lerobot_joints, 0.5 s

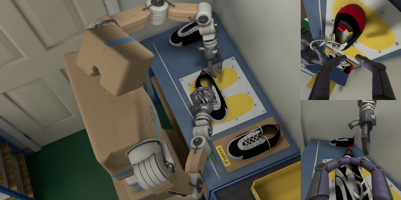R joints 18 11 -62 73 -5 13 96, 378 98 128, 43 89 -11, 89 -40 22, 0, tips 0 -8 131, 0 5 132. L joints 69 22 -80 51 -65 17 -30, 468 138 127, -4 -57 -82, 81 46 -36, 21, tips 0 19 146, 0 -18 146. Torso joints 620. Base. Camera 51 -580 1660, 5 43 -90, 92 -37 -12
{"right_j1.pos": 18.3, "right_j2.pos": 11.1, "right_j3.pos": -62.5, "right_j4.pos": 73.1, "right_j5.pos": -5.4, "right_j6.pos": 13.1, "right_j7.pos": 96.4, "right_grip.pos": 0, "right_thumb_x.pos": 0.0, "right_thumb_y.pos": -7.5, "right_thumb_z.pos": 130.6, "right_index_x.pos": 0.0, "right_index_y.pos": 5.1, "right_index_z.pos": 132.2, "left_j1.pos": 69.0, "left_j2.pos": 22.0, "left_j3.pos": -80.5, "left_j4.pos": 50.5, "left_j5.pos": -65.4, "left_j6.pos": 16.6, "left_j7.pos": -29.6, "left_grip.pos": 16, "left_thumb_x.pos": 0.0, "left_thumb_y.pos": 19.0, "left_thumb_z.pos": 145.7, "left_index_x.pos": 0.0, "left_index_y.pos": -18.3, "left_index_z.pos": 146.1, "t1.pos": 619.8, "forward.pos": 0.0, "left.pos": 0.0, "turn_left.pos": 0.0}

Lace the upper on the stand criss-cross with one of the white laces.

{"right_j1.pos": 13.1, "right_j2.pos": 8.0, "right_j3.pos": -55.4, "right_j4.pos": 74.3, "right_j5.pos": -6.0, "right_j6.pos": 7.7, "right_j7.pos": 115.1, "right_grip.pos": 0, "right_thumb_x.pos": 0.0, "right_thumb_y.pos": -1.3, "right_thumb_z.pos": 127.0, "right_index_x.pos": 0.0, "right_index_y.pos": -5.8, "right_index_z.pos": 125.3, "left_j1.pos": 68.8, "left_j2.pos": 22.0, "left_j3.pos": -80.6, "left_j4.pos": 50.5, "left_j5.pos": -65.1, "left_j6.pos": 16.4, "left_j7.pos": -29.8, "left_grip.pos": 16, "left_thumb_x.pos": 0.0, "left_thumb_y.pos": 19.5, "left_thumb_z.pos": 145.4, "left_index_x.pos": 0.0, "left_index_y.pos": -18.7, "left_index_z.pos": 146.3, "t1.pos": 620.6, "forward.pos": 0.1, "left.pos": 0.0, "turn_left.pos": 0.0}
